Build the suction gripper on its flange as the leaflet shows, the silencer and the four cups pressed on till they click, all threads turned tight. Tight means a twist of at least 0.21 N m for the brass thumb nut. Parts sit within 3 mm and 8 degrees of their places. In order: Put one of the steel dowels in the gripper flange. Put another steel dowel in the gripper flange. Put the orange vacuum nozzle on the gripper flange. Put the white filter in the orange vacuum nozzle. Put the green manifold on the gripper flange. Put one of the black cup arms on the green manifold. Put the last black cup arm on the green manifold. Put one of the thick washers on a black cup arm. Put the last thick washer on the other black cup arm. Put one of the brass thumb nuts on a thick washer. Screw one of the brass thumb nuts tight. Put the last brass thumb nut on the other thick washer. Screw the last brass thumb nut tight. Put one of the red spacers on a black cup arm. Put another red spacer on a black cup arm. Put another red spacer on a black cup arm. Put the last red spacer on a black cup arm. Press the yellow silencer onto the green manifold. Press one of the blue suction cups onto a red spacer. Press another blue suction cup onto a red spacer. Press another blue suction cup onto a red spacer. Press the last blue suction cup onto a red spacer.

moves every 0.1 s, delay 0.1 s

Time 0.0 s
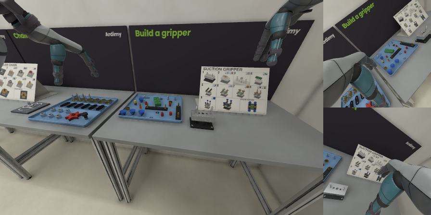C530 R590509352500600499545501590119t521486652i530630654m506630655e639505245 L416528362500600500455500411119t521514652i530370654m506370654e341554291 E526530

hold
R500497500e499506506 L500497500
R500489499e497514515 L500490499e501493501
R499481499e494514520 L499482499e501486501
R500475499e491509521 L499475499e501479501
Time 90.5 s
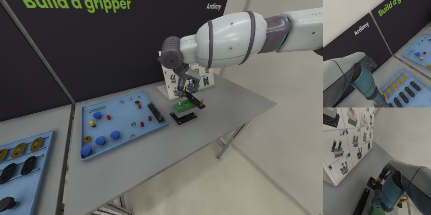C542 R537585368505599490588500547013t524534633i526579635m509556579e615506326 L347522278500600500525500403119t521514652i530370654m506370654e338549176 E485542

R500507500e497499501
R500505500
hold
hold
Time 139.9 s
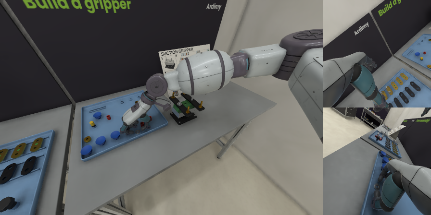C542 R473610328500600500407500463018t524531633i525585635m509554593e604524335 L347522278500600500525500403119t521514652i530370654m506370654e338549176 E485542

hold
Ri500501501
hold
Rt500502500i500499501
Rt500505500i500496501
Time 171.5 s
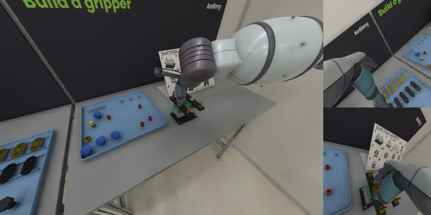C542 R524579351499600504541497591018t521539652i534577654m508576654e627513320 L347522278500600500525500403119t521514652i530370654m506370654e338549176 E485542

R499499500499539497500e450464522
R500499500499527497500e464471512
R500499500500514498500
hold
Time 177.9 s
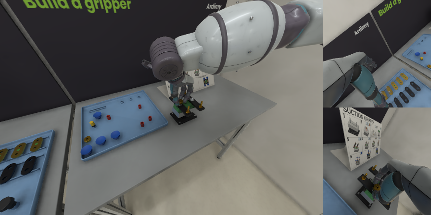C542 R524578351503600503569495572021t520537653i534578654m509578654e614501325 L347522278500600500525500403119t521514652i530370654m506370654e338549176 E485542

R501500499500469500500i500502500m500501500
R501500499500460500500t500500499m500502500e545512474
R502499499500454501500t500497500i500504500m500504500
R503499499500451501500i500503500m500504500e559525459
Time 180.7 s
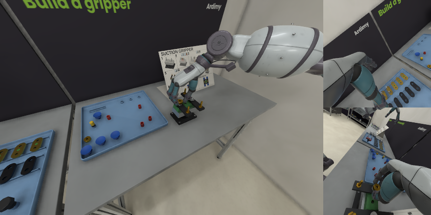C542 R524579351495600499401495487021t521537653i534578655m509579655e648527303 L347522278500600500525500403119t521514652i530370654m506370654e338549176 E485542

R500500499500523500500t501502499i499499499m500499499
R501500499500529500500t502509497i499496498m500497498
R501500499500533500500t502517495i499492498m500495497
R500499499500534501500t502517495i499491498m499493497e510495485
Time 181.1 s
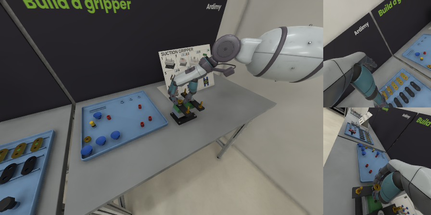C542 R524579351496600500403496524019t521539652i534579654m509578654e653526297 L347522278500600500525500403119t521514652i530370654m506370654e338549176 E485542

R500499499501534501500
R500499499501534500500t503515496
R499499499501534500500
R499499499501535500500
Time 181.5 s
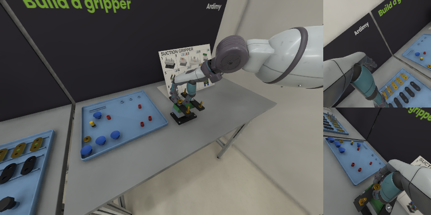C542 R524579351497600502427496568018t521539652i534578654m508578653e654523295 L347522278500600500525500403119t521514652i530370654m506370654e338549176 E485542

R499499499500537500500
R499500500500540499500
R499500500500542499500
R498500500500545499500e458479540
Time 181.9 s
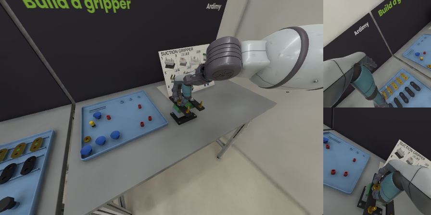C542 R524579351498600503477496597018t521540652i534578654m508577653e646520304 L347522278500600500525500403119t521514652i530370654m506370654e338549176 E485542

R498500501500548498500
R498500501500551498500e441475546
R498500502499552498500e438477542
R498500502499545497500e443470531
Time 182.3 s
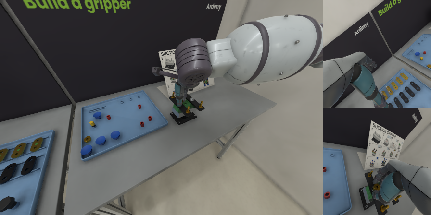C542 R524579351499600504548497588018t521539653i534577654m508577653e625511321 L347522278500600500525500403119t521514652i530370654m506370654e338549176 E485542

R499500501499535497500e455470519
R500499501500522497500
hold
hold
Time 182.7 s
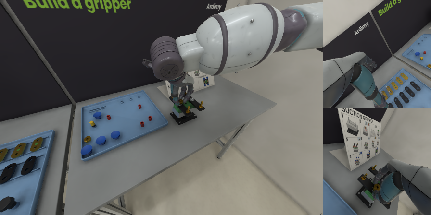C542 R524578351503600504575496566018t520539653i534577654m508577653e613503326 L347522278500600500525500403119t521514652i530370654m506370654e338549176 E485542

hold
Rt504515496i498493498m500496499
R501500501499499500500t502507498i499497499m500498499
R501500501499496500500t500499500i501500500m500500499
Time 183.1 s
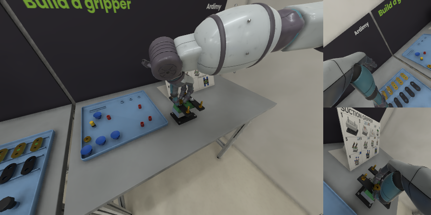C542 R524578351503600503575496566018t520538653i534577654m508577653e613503326 L347522278500600500525500403119t521514652i530370654m506370654e338549176 E485542

R501500500500489500500i500501500m500501500e509499494
R501500500500480499500i500501500
R501500499500469499500t500500499i500501500m500501500e532504482
R501500499500459500500i500502500m500502500
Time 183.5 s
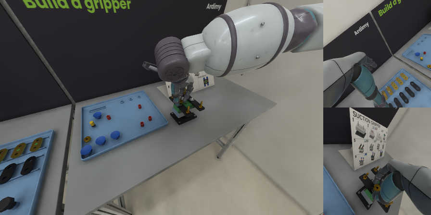C542 R524578351503600504553495585022t520536653i534578654m508578653e620504322 L347522278500600500525500403119t521514652i530370654m506370654e338549176 E485542

R502500499500452501500t500498500i500503500m500504500e555520464
R503500499500450501500t500497500i500503500
R503500499500451501500m500501500e555526456
R502500499500454501500
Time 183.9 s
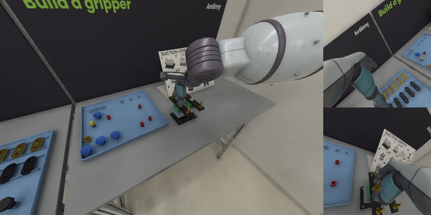C542 R524579351501600504485496599028t520533652i534581654m508582653e642512307 L347522278500600500525500403119t521514652i530370654m506370654e338549176 E485542

R501500500500458502500i500501500m501500500
R501500501500462502500t501500501m501501501
R502500501500464502500e519512478
R502500502500465502500i499501500m500501501
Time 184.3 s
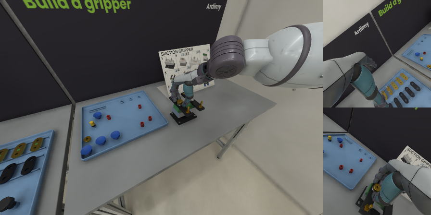C542 R524579351498600503433496574029t521533653i534582654m509582654e653520296 L347522278500600500525500403119t521514652i530370654m506370654e338549176 E485542

R501500502500466501500m500501500
R500500502500467501500
R500500502499467501500e499516506
R500501502499465501500
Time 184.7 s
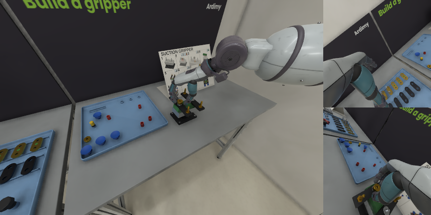C542 R524578351496600503406496534030t521533653i533583654m509583654e654524295 L347522278500600500525500403119t521514652i530370654m506370654e338549176 E485542

R500502502499464500500
R499500502499466500500
R499500501499470500500
R499500500499478500500
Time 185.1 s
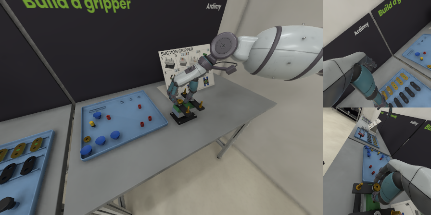C542 R524579352495600500402496481030t521533653i533583654m509583654e649527303 L347522278500600500525500403119t521514652i530370654m506370654e338549176 E485542

R499500500499489500500
hold
hold
R501500500499502500500t501502500i500499500m500499500
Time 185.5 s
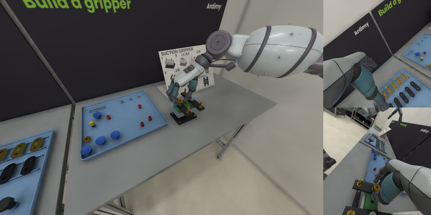C542 R524579352495600499403495476030t521533653i533583654m509583654e647527305 L347522278500600500525500403119t521514652i530370654m506370654e338549176 E485542

R500500500500503500500t501506500i500496500m500496500
R500500500500504500500
R500500499500506500500t500505500i500496500m500496500
R500500499500512500500t500499500i500496500m500496500
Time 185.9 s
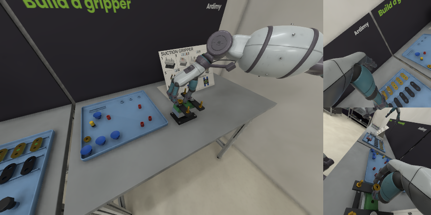C542 R524579351495600499402495482022t521538654i533580655m509579654e648527304 L347522278500600500525500403119t521514652i530370654m506370654e338549176 E485542

R500500499500519500500t500499500i500501500m500496500
R501500499500527500500t501505499i500499500m500499500
R501500499500532500500t501513497i499497499m500497498e515497481
R501499499500534501500t502519495i499492498m499493497
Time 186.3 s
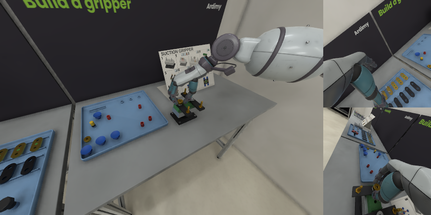C542 R524579351496600500402496519021t521538653i534580655m509579655e653527298 L347522278500600500525500403119t521514652i530370654m506370654e338549176 E485542

R500499499501534501500i499491497m499492496
R499499499501533500500t502517495i499490497m500491497
R499499499501533500500m500492497
R499499499501535500500
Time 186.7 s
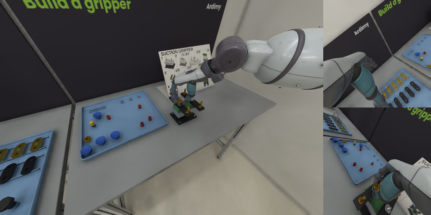C542 R524579351497600502423496564018t520540653i534579654m509577654e655526295 L347522278500600500525500403119t521514652i530370654m506370654e338549176 E485542

R499499499501536500500t503517495
R499499499500537500500e482489520
R498499500500540500500
R498499500501543499500e466480536
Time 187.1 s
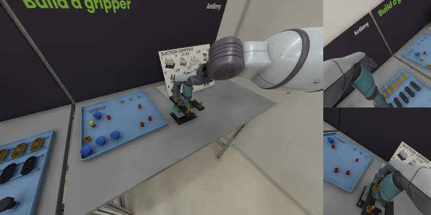C542 R524579351497600503469496595018t521540653i534579654m509577654e648522302 L347522278500600500525500403119t521514652i530370654m506370654e338549176 E485542

R498499500500547499500
R498499501500550499500e444477546
R498500502500552498500
R497499502500550497500e437468538
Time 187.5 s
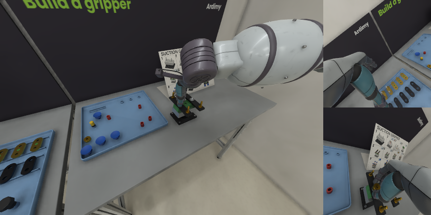C542 R524579351499600504539497592018t521539653i534578654m509576654e628515320 L347522278500600500525500403119t521514652i530370654m506370654e338549176 E485542

R498499502499540497500e447459523
R499499502500528498500e460463511
R500499502500515498500
hold
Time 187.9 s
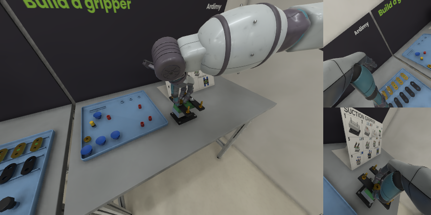C542 R524579351502600503574496567018t520539653i534578654m509577654e613502326 L347522278500600500525500403119t521514652i530370654m506370654e338549176 E485542

hold
hold
R500499501500499500500t502513496i499494498m500496498
R500499501500497500500t501504499i500498499m500499499e503495497
R500499501500489500500t500499500i500501500m500501500
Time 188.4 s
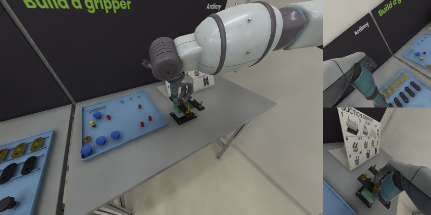C542 R524579351503600503574496567018t520539653i534578654m509577654e613501326 L347522278500600500525500403119t521514652i530370654m506370654e338549176 E485542

R501499501500480499500
R501499500500469500500t500499500i500501500m500501500
R501500499500460500500i500502500m500501500e545512474
R502500499501454500500t500498500i500504500m500503500
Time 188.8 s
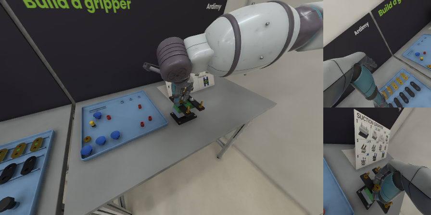C542 R524578351502600503546496589022t520536654i534579654m508579654e625504319 L347522278500600500525500403119t521514652i530370654m506370654e338549176 E485542

R502500499501451501500t500495499i500504500m500505500e559524459
R502499499500452501500t501495499m501506500
R502499500500454501500t501498499m501502500
R502500501500457502500t501500500e537525464
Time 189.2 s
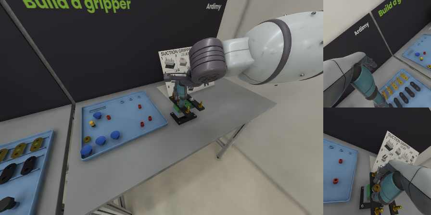C542 R524579351501600504478496598031t521532653i534583654m509584654e645514304 L347522278500600500525500403119t521514652i530370654m506370654e338549176 E485542

R502500501500461502500
R502500501500464502500
R501500501500466502500e512511486
R501500502500467502500
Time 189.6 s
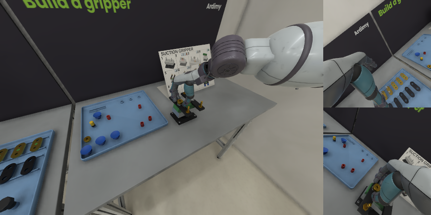C542 R524579351498600503429496571031t521532653i534583654m509583654e654520295 L347522278500600500525500403119t521514652i530370654m506370654e338549176 E485542

R500500502500467501500e502511500
R500501502499467501500e499516506
R500501502499466501500
R500501502499465500500
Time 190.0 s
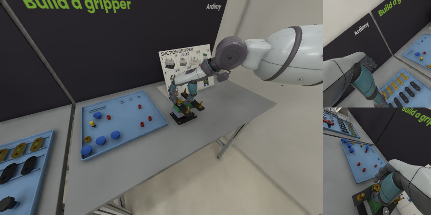C542 R524579351496600502404496529031t521532653i534583654m509583654e654525297 L347522278500600500525500403119t521514652i530370654m506370654e338549176 E485542

R500500501499466500500
R499500501499470500500
R499500501499477500500
R499500500499487500500
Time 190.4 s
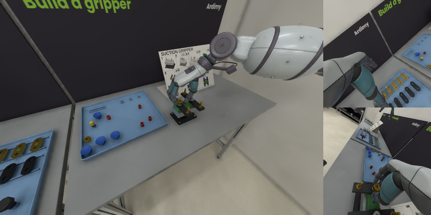C542 R524579352495600500402495483031t521532653i534583654m509583654e648527304 L347522278500600500525500403119t521514652i530370654m506370654e338549176 E485542

hold
hold
R500499500500502500500
R500500500500503500500t500504500i499497500m500496500
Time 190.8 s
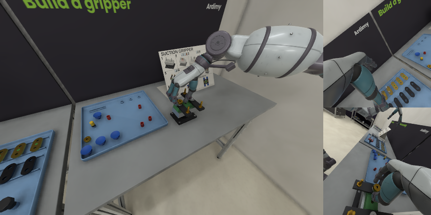C542 R524579352495600499403495476031t521532653i534583654m509583654e647527305 L347522278500600500525500403119t521514652i530370654m506370654e338549176 E485542

R500500500500504499500
R500500500500506500500i500496500m500496500
R500500499500512500500t500503500i500496500m500496500
R501500499500519500500t500503500m500496500
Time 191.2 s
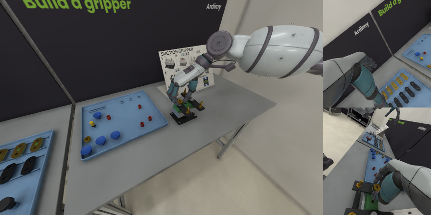C542 R524579352496600499401496484023t521536653i534580654m509579654e649527303 L347522278500600500525500403119t521514652i530370654m506370654e338549176 E485542

R501500499500527500500t500503500i500502500m500501500
R501500499500532501500i500499500m499499500e514497481
R500499499500534501500t501508498i499496499m499495498
R500499498500534501500t502514496i499492498m499491497
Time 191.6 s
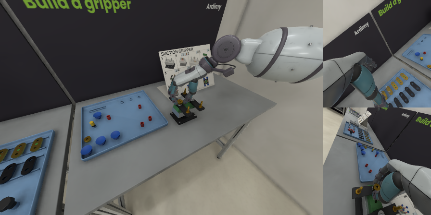C542 R524579351496600500403496525022t521538653i534580655m509579655e654526296 L347522278500600500525500403119t521514652i530370654m506370654e338549176 E485542

R500500498501533500500t502515495i498491497m500491496
R499500499501534500500t502516496i499491498m500491497
R499499499501536500500t502515496
R499499499500536500500
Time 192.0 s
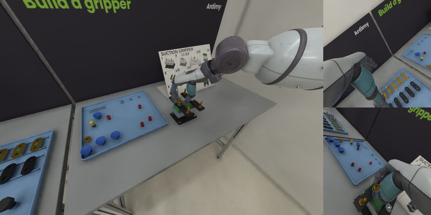C542 R524579351497600502428496569018t521539653i534578654m509577654e654525296 L347522278500600500525500403119t521514652i530370654m506370654e338549176 E485542

R499500499500538500500e481489521
R498500499500541499500
R498500500501544499500e463478537
R498500500500547499500
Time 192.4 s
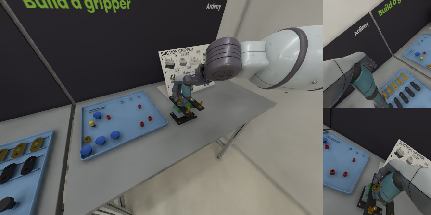C542 R524579351498600503478496597018t521539653i534578655m509577654e644519307 L347522278500600500525500403119t521514652i530370654m506370654e338549176 E485542

R498500501500550499500e443478546
R498500501499552498500e438478545
R497500501499549497500e437466536
R498500502500539497500e449465523
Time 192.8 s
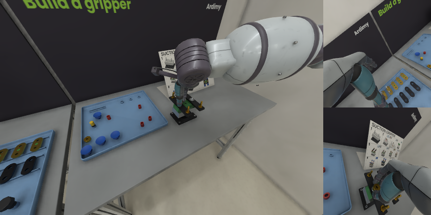C542 R524579351500600503549497587018t521539653i534577655m509576654e621509323 L347522278499600500525500403119t521514652i530370654m506370654e338549176 E485542

R499500501500527497500e464473513
R500500501500514498500t505516495
hold
hold
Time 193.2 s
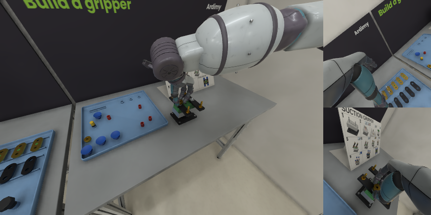C542 R524579351503600504575496566018t520538653i534577654m509576654e613502326 L347522278500600500525500403119t521514652i530370654m506370654e338549176 E485542

hold
R499500501499499500500t502511497i499495498m500496498
R499500501499496500500t500503500i500499500m500499500
R500500501500489500500t500499500i500501500m500501500e509498494
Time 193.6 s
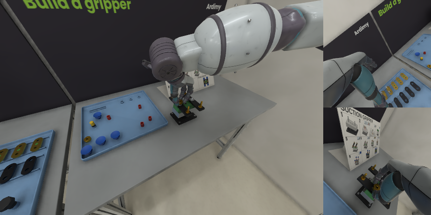C542 R524579351503600503574496567018t521538653i534577654m509576654e613503326 L347522278500600500525500403119t521514652i530370654m506370654e338549176 E485542

R500500501500480500500
R500500500500469500500t500499500i500501500m500501500
R501500499500460500500i500501500m500501500e544512474
R502500499501453501500t500496500i500504500m500503500
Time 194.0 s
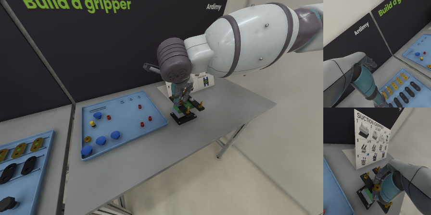C542 R524579351502600503546496589022t521536653i534578655m509578655e625505319 L347522278500600500525500403119t521514652i530370654m506370654e338549176 E485542

R502499499501449501500t500496499i500504500m500504499e561525457
R503499499501451501500
R502499500501454501500t500499500m500503500e547526459
R502500500500458502500
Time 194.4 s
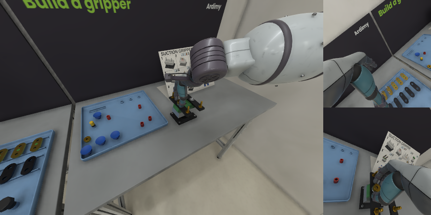C542 R524579351501600504477496597030t521532652i534582655m509582654e646514303 L347522278500600500525500403119t521514652i530370654m506370654e338549176 E485542

R501500501500462502500i499501500
R501500501500465502500e519513479
R501500502499466501500
R501499502499467501500
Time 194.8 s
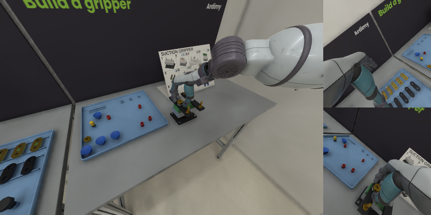C542 R524579351498600504429496570031t521532653i533583655m509583654e654520295 L347522278500600500525500403119t521514652i530370654m506370654e338549176 E485542

R501500502499467501500e503514500
R500500502499467501500
R500501502499466501500e494515512
R500501501499465501500
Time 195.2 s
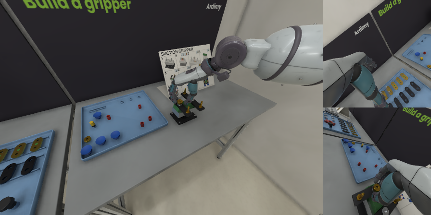C542 R524579352496600502402496521031t521532653i533583655m509583654e653525297 L347522278500600500525500403119t521514652i530370654m506370654e338549176 E485542

R500501501499467500500
R499500501499470500500
R498500500499477500500
R499500500
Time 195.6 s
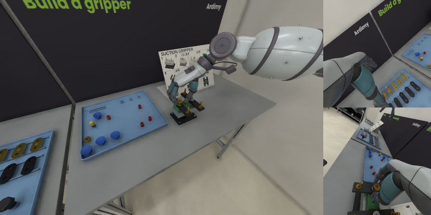C542 R524579352495600500402495482031t521532653i533583655m509583654e648528304 L347522278500600500525500403119t521514652i530370654m506370654e338549176 E485542

R500500500499497500500
hold
hold
R500500500500501499500t500503500i500497500m500497500
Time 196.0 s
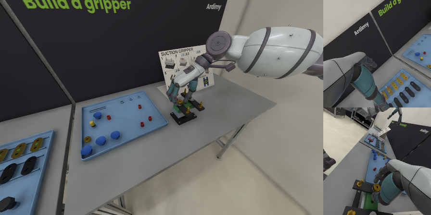C542 R524579352495600499403495476031t521532653i533583655m509583654e647528305 L347522278500600500525500403119t521514652i530370654m506370654e338549176 E485542

R500500500500503499500t500505500i500495500m500495500
R500500500500504500500i500495500e503496496
R500500500500506500500t500504500i500495500m500495500
R501500499500512500500t500504500i500499500m500495500
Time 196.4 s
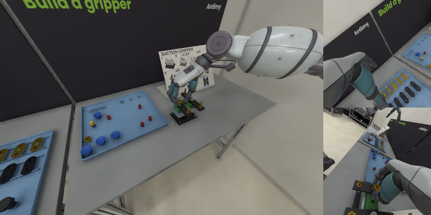C542 R524579352496600499402496481023t521536653i534580655m509579655e648527304 L347522278500600500525500403119t521514652i530370654m506370654e338549176 E485542

R501500499500520500500t501502499i500498499m500499499
R501500499500527501500t502508498i499495498m500497498
R501500499500532501500t503514496i499491498m500494497
R500500499500534501500t502516496i499491498m500492497e511496484
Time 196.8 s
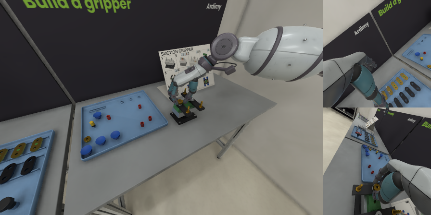C542 R524579351496600500401496513020t521538653i534579654m509578654e653527297 L347522278500600500525500403119t521514652i530370654m506370654e338549176 E485542

R500499499500534500500t502515496i499490498m500491497
R500499499501533500500
R500500499501534500500i498491497
R500500499501536500500
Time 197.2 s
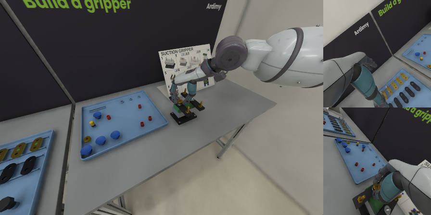C542 R524579351497600502419496559018t521539653i534577655m509577654e655525295 L347522278500600500525500403119t521514652i530370654m506370654e338549176 E485542

R499500499501537500500
R499500499500538500500
R499500499500541500500e474486529
R499500500500544499500
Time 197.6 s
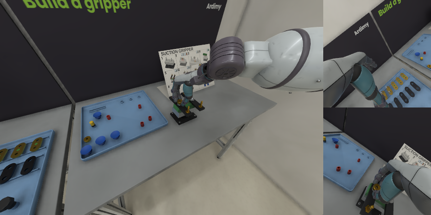C542 R524579351497600503463496593018t521539653i534578655m509577654e648522303 L347522278500600500525500403119t521514652i530370654m506370654e338549176 E485542

R498500500500547499500e452476543
R498500501500550498500
R498500501500552498500e438477545
R498500501499549498500e438468535
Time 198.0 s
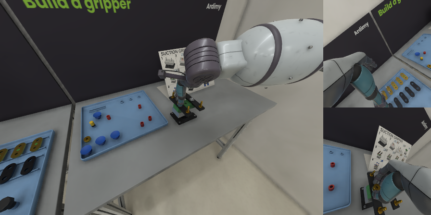C542 R524579351499600504532497595018t521539653i534577654m509577654e627513320 L347522278499600500525500403119t521514652i530370654m506370654e338549176 E485542

R499500501499539498500t503516496e449459520
R499500501500527497500e462464511
R500499501500514498500
R500500501
